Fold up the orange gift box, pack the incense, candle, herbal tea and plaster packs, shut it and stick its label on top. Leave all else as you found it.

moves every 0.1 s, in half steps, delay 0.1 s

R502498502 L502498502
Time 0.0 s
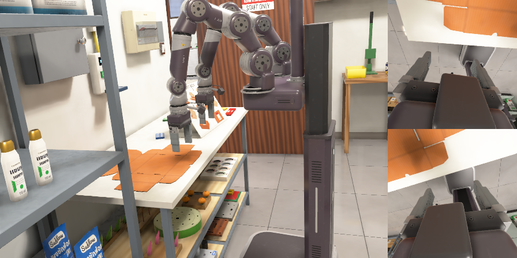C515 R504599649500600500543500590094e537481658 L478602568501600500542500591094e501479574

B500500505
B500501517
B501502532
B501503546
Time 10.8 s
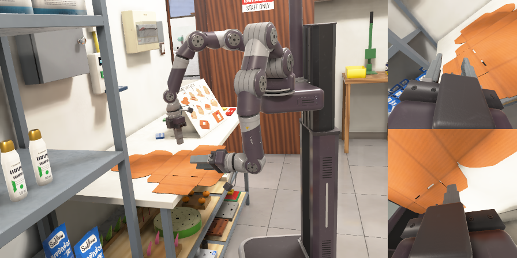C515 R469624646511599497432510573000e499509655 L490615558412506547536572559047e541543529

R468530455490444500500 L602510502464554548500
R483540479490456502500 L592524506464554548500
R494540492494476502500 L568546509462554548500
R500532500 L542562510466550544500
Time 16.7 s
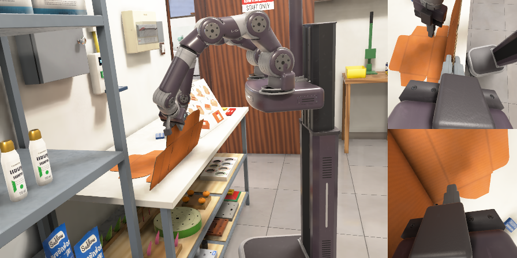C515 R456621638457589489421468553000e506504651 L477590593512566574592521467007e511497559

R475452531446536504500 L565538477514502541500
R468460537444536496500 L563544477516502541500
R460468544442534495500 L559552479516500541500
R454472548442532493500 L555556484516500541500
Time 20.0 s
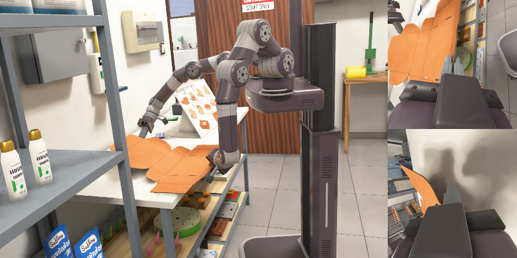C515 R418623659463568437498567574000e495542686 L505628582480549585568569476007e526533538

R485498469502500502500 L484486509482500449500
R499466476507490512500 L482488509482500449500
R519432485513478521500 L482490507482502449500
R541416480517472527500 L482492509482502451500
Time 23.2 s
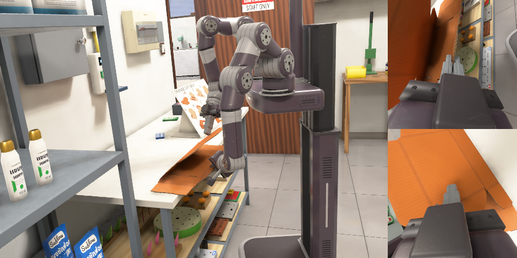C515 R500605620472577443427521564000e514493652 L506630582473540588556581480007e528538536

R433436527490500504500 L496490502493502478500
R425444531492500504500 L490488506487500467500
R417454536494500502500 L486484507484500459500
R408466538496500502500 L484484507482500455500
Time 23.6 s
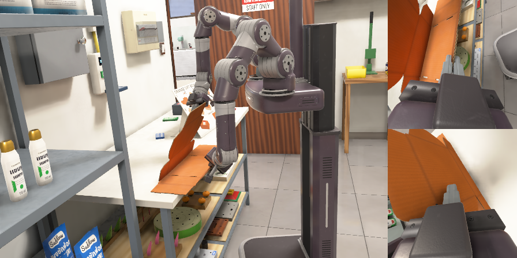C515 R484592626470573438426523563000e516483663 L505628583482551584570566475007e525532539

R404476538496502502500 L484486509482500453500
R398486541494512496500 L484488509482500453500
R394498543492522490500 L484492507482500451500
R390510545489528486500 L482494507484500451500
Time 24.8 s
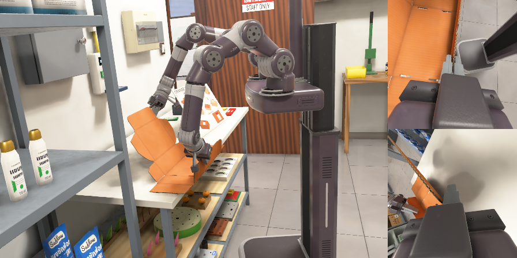C515 R437595644462570439451540577000e501499676 L498625585521568570594506466007e508520552

R502500500
R504498502 L500498502500500498500
R507496514 L498498504497500488500
R511492528502498500500 L492498504493500476500
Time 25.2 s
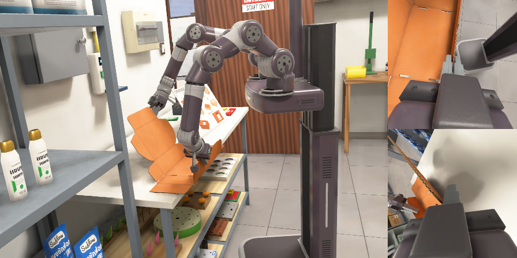C515 R437595644462570439451540577000e501499676 L498625585522568570594506466007e508521552

R516492541512488503500 L488500507489500466500
R520492551522480505500 L486502509486500459500
R524494553526478505500 L486504509484500457500
R528494551528476505500 L486506509484500457500
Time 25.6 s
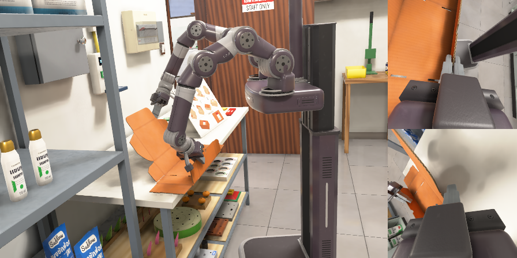C515 R440594653465574443444532576000e503496680 L495625586538567564592481466007e503524556

R534496549528476505500 L486506507484500455500
R538498546528476505500 L486508507484500455500
R540502540530476505500 L486510509486500457500
R539506532528476505500 L490512506486500459500
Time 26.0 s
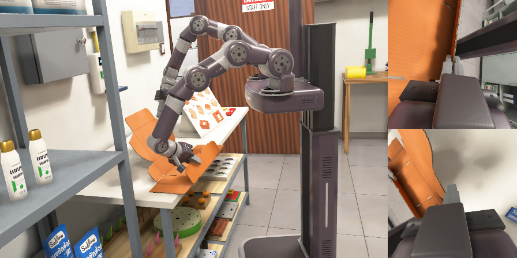C515 R447593665471584455429512569000e506491682 L490627588562556555577443471007e497537561

R541512522522480505500 L494512506486500465500
R541518514516486503500 L496508506491498472500
R542522504510492502500 L502504504495498484500
R544528494504498500540 L504500502500500496500
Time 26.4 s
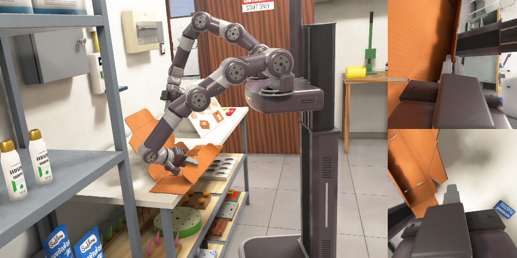C515 R456597669473589464420500560000e509487682 L488629589573545551562425477007e496556565

R543532484502500498540 L508496500504500510500
R543536480500500498540 L510492498509500524500
R545542476500500500531 L514488495514500535500
R547544474 L518486493518500545500e515412481
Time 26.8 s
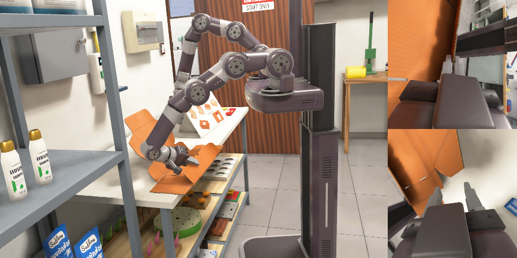C515 R465605666474590465420500560067e509489681 L489628588568551553570434474007e495550564

R545540476 L522486491518500547500
R539538478 L522488491518500547500
R531534481 L520492491518502547500
R525530483 L520492491516502547500
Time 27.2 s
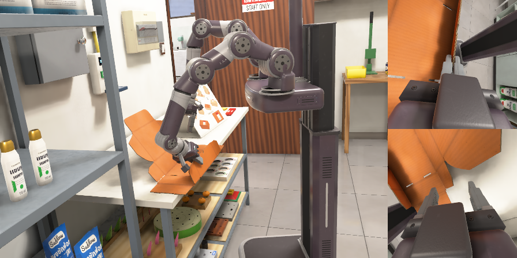C515 R473613661474590465420500560071e508495679 L493626587549563560587463468007e500531559

R521530483 L518494493516500539500
R517526485 L514498495511500530500
R512516491 L508498498507500516500
hold
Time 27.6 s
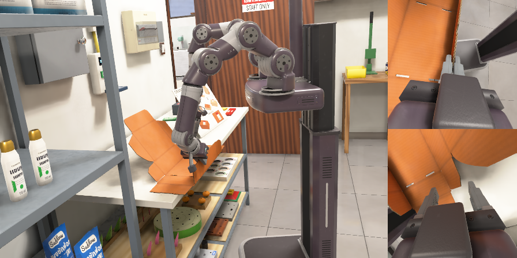C515 R478621657474590465420500560071e508501676 L497626586527568568594496466007e507523554

L502498500
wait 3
L502498502
hold
L504498502
hold
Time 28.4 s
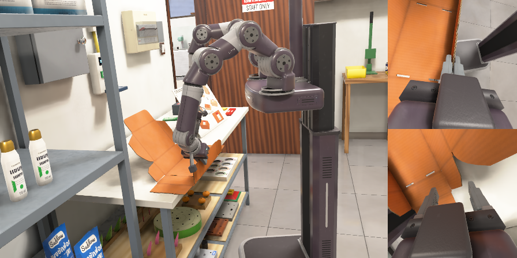C515 R478621657474590465420500560071e508501676 L497625586527568568594497466007e507522554

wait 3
R500498502 L502498502 B500501499
R498498502 L500498502 B499502498
R498498502500498500500 L500498504 B498503498
R498498502 L500498504 B498504497
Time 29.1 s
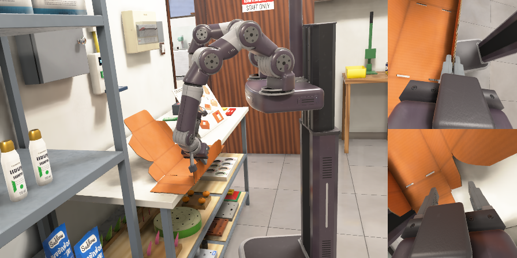C515 R478621657474590465420500560071e508501676 L497625586527568568594497466007e507522554

R496498504 L500498506500498500500 B498505495
R494500504500498500500 L500498506 B497506495
R492500504 L498498506500498500500 B497507494
R490498506500498502500 L498498508 B497508493
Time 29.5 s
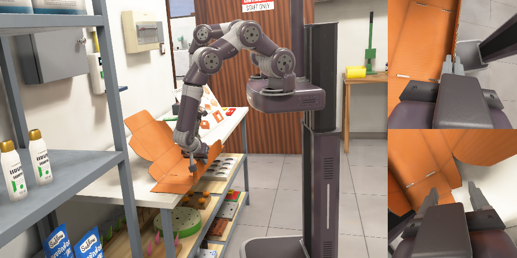C515 R478621657474590465420500560071e509502676 L497625586527568568594497465007e507522553

R492498506500496500500 L498498508500496500500 B496509493
R490498506500496500500 L498498508 B495509492
R488498507 L498498510500496500500 B495510491
R486498509500498500500 L497498512 B495511491
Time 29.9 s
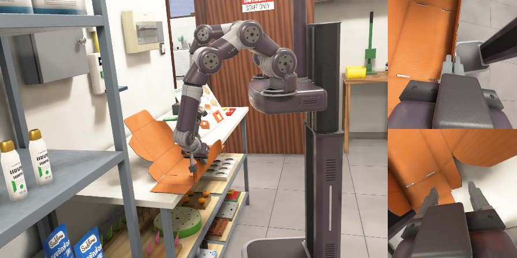C515 R478621657474590465420500559071e511502675 L497625586527568568594497465007e507522552

R486498509500496500500 L496498510500496500500 B495512490
R486498509500496500500 L496500510500496500500 B495512489
R484498509500496502500 L495500512500496498500 B494513489
R484498511500494502500 L495498514500496498500 B494514489
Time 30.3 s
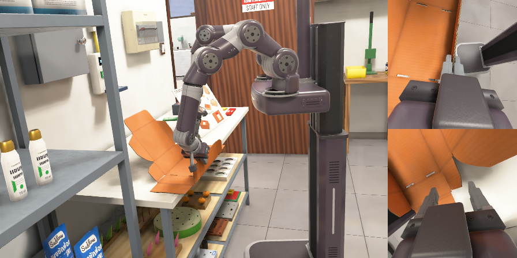C515 R478621657474590465420500560071e513503674 L497625586527568568594497465007e507522551

R484498511 L497496512502496500500 B494514488
R484498511500496500500 L497498512502496500500 B494514487
R484498511500494500500 L495498514500494500500 B493515487
R482498511500494500500 L495498516500494500500 B493515487
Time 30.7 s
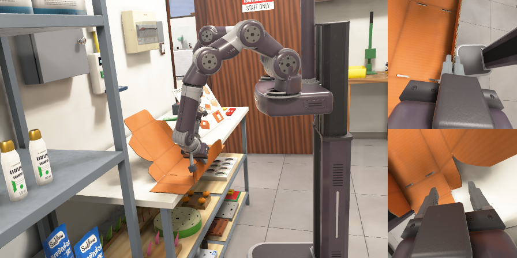C515 R478621658474590465420500560071e516504672 L497625586528568568594497465007e507522549

R482498509500496500500 L497498514502496500500 B493515487
R482498511500496500500 L497498514502496500500 B493515487
R482498511500496500500 L497498514500496500500 B493515487
R482500511500496502500 L497498514500496500500 B493515487
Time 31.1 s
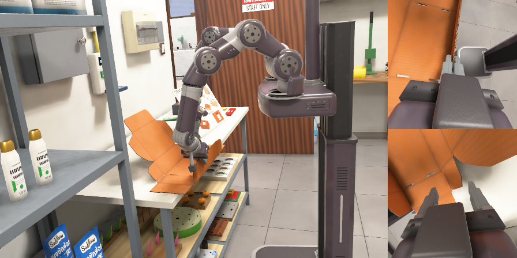C515 R478621658474590465420500560071e519505669 L497625586527568568594497465007e507522548

R482500511500494502500 L495500514500494500500 B493516487
R482498511500494500500 L495500514 B493515487
R482498511500496500500 L495498512500496498500 B494515487
R482498511500496500500 L497498514500494498500 B494515488
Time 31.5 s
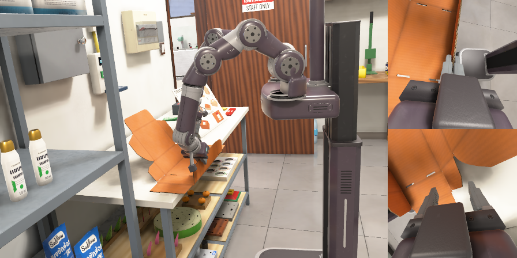C515 R478621657474590465420500560071e523507666 L497625586527569567594497465007e507522546

R484498511500496500500 L497498514502494500500 B493515488
R484496509502496502500 L497498512502496500500 B493514488
R486498509502496502500 L497498512500496500500 B494513488
R484498509500496500500 L497498512500496500500 B495512489
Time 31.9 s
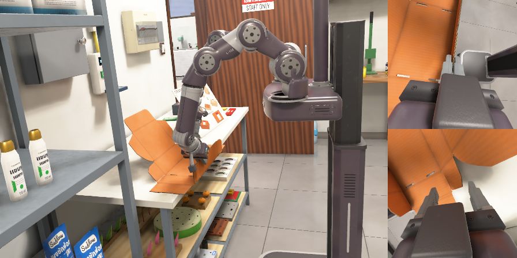C515 R478621657473590465420500560071e527509663 L497625586528568568594497465007e507522544

R486500511500496500500 L497498512500496500500 B495512490
R486498509500496500500 L496498510500496500500 B494512490
R488498507500496500500 L498498508 B495512490
R490496506 L498498508500496498500 B495511491
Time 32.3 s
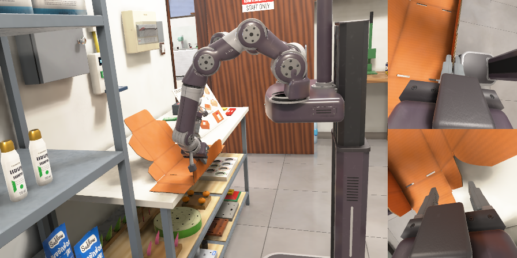C515 R478621658474590465420500560071e529512660 L497625586527569567594497465007e507522543

R488498507500498502500 L498498508 B496509492
R490498506500496502500 L498498508502498500500 B496508493
R492500506 L498498508502498500500 B496508493
R494500504500498500500 L500498506500498500500 B497507494
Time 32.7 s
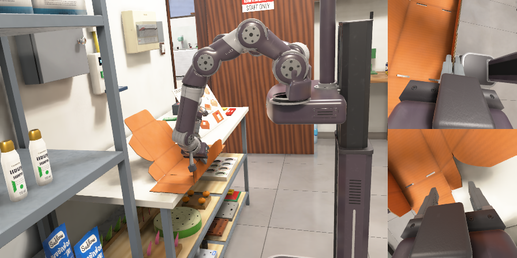C515 R478621658473590465420500560071e532514658 L497625586528568567593497465007e507522541

R494496502 L500498504500498500500 B498506495
R494498502500498500500 L500500504 B498505496
R496500502 L500500504 B498504496
R498498502 L500498504502498500500 B498503497
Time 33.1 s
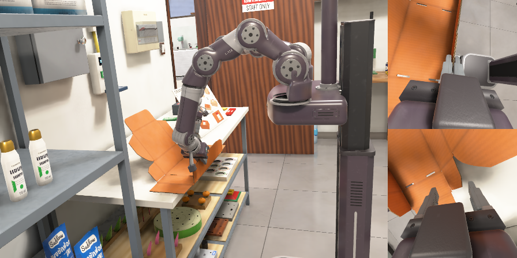C515 R478621657473590465420500560071e533516656 L497625586528569567593497464007e507522541

hold
B500501499
L502498500500500498500
hold
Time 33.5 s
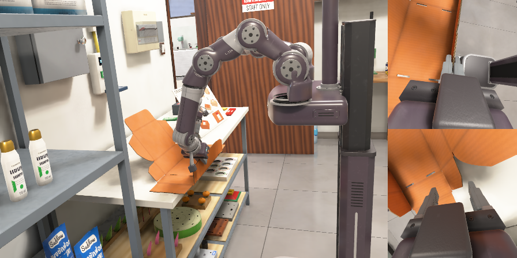C515 R479621658473590465420500561071e534516656 L497625586527568568594497465007e507522540

hold
R502498500
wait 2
R502502500 L502498500500500500500
R498524500
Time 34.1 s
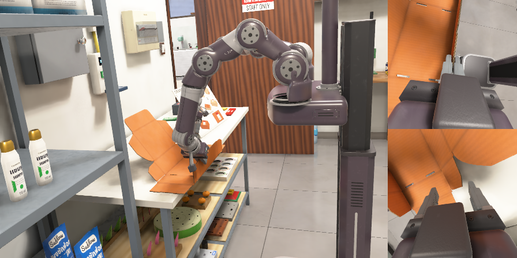C515 R478621658473590465420500561071e534516656 L497625586528568567593497465007e507522540

R496546500
R505544484
R521528467502498500495
R540508462 L502498498
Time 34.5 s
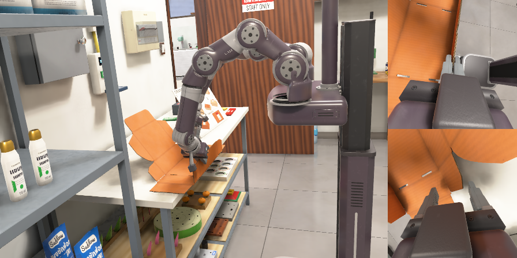C515 R478629657474590465420500560071e533523656 L497625586528569567594497465007e507522541

R556494461500500500488
R552484456
R540480448498498498496
R515480441
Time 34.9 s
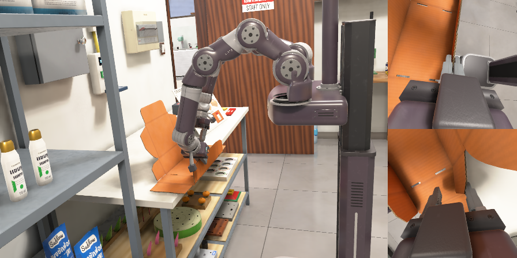C515 R488628649472590466421499561055e534515653 L497625586528569567594496465007e507522540

R497486436
R487496438
R484504445500500500512
R484508455
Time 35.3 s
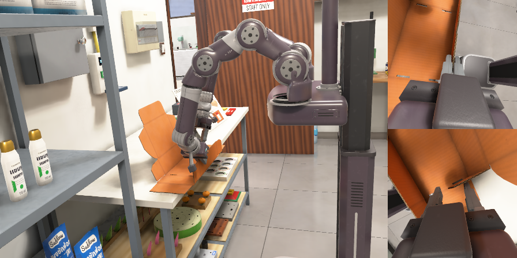C515 R488625636473590466420499560051e532511645 L497625586528568568594497465007e507522540

R486512461498498500540
R489514466498498500530
R493508476500500500494
R504486492
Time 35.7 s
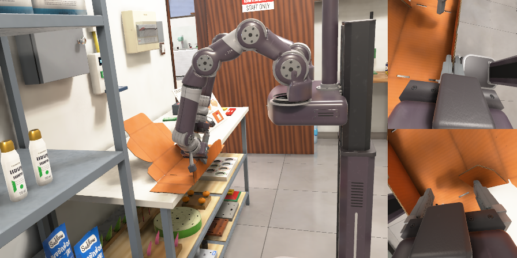C515 R485628627474590465420500560094e529513639 L497625586528568568594497465007e507522540

R512460509500500500463
R519436523
R527426529498498500475
R551438530498494500500
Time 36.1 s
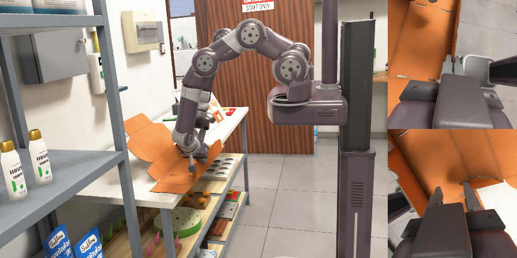C515 R486623628474590466420499560050e531506639 L497625586528568568594497465007e507522540

R575458531500490500486
R597482528500488500500
R609502523500486498490
R609518517500484498500
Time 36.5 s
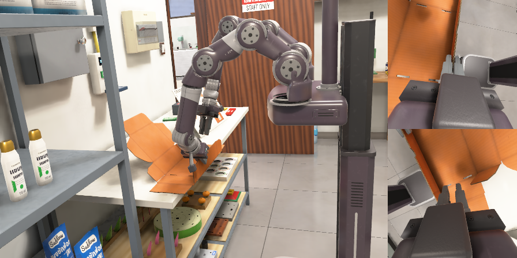C515 R501611635475590464417499555017e539495646 L497625586528568568594497465007e507522540

R601528512500484498495
R576544503500486498500
R550558496500490498500
R520562495500494500500
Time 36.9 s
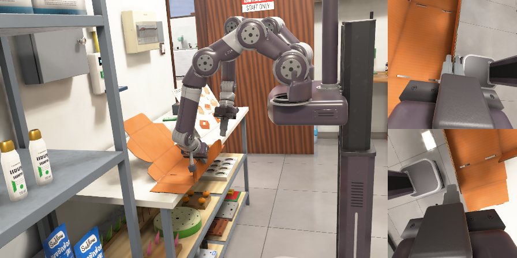C515 R521618638479590461411499546000e545498653 L497625586528568568594497465007e507522540

R492556500
R462536510
R443516515
R436504507
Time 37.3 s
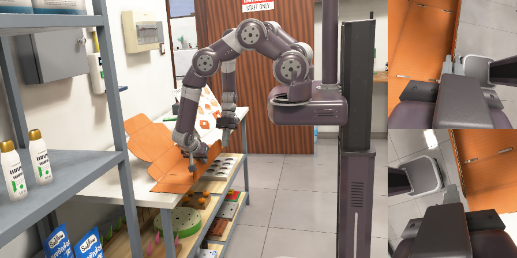C515 R520630639481590460410500543000e541510655 L497625586528568568594497465007e507522540

R438498495
R443496476
R454496458
R470498449
